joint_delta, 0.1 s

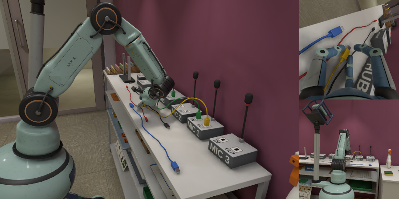R joints -2 24 111 63 66 -81, 399 217 21, -13 81 -57, 82 41 40, 28, tips 0 -21 147, 20 11 147, -18 13 147. Torso joints 156. Base. Camera 113 -781 424, 29 89 -35, 95 -31 0

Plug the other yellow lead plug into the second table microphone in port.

R499501500498496501504t500496501i501501500m495495501 B500500500
